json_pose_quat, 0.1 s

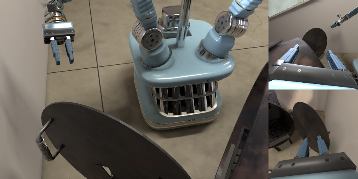R 368 -541 725, 91 12 -40, 20 -96 18, 31. L 470 146 769, 29 -95 -7, -88 -24 -40, 94. Camera 1015 -435 1283, -65 12 -75, 18 98 0
{"right": {"position": [0.368, -0.541, 0.725], "rotation": [0.019, 0.824, 0.137, 0.549], "gripper": 0.031}, "left": {"position": [0.470, 0.146, 0.769], "rotation": [0.285, 0.485, -0.546, 0.621], "gripper": 0.094}}

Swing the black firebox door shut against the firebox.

{"right": {"position": [0.405, -0.560, 0.734], "rotation": [0.045, 0.850, 0.186, 0.492], "gripper": 0.021}, "left": {"position": [0.469, 0.191, 0.769], "rotation": [0.249, 0.516, -0.518, 0.636]}}
